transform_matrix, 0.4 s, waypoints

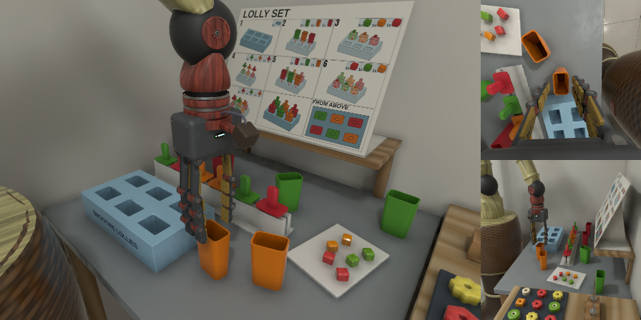R 365 -177 112, 0 -1 -100, -98 20 0, 51. Camera 74 -431 394, 75 51 -42, 57 -82 1
matrix: -0.202 -0.979 -0.002 0.365 -0.979 0.202 -0.005 -0.177 0.006 0.001 -1.000 0.112; gripper: 0.051

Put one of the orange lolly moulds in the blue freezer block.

matrix: -0.202 -0.979 -0.001 0.366 -0.979 0.202 -0.007 -0.176 0.007 0.000 -1.000 0.089
